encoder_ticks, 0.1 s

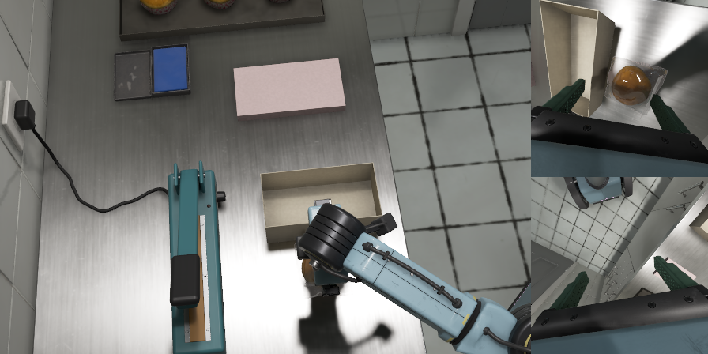R joints 111 -2 -88 74 -71 97 -103, 414 82 298, 0 0 -100, 0 100 0, 110. L joints 5 65 10 86 79 -91 38, 393 556 74, 22 -23 -95, -67 67 -32, 110. Torso joints 360. Camera 89 968 1245, 35 -34 -87, -76 -65 -5
3306,2026,1045,2885,1245,3148,877,110,2103,2790,2164,3023,2941,1013,2482,110,360

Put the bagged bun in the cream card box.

3306,2026,1046,2885,1246,3148,877,110,2123,2791,2141,3022,2934,1009,2485,110,360
